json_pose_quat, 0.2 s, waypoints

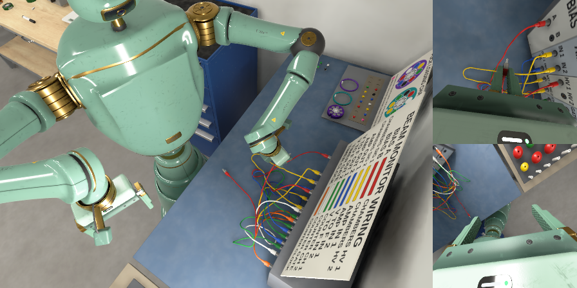R 419 -224 405, 0 0 -100, 0 -100 0, 110. L 404 277 148, 4 47 -88, 100 -8 1, 11. Base. Camera 749 -115 993, -52 23 -82, 55 83 -11
{"right": {"position": [0.419, -0.224, 0.405], "rotation": [0.000, -1.000, 0.000, 0.001], "gripper": 0.110}, "left": {"position": [0.404, 0.277, 0.148], "rotation": [0.162, -0.712, -0.659, -0.179], "gripper": 0.011}, "base": [0.000, 0.000, 0.000]}

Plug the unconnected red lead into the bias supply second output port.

{"left": {"position": [0.411, 0.289, 0.151], "rotation": [0.148, -0.761, -0.602, -0.192], "gripper": 0.000}}
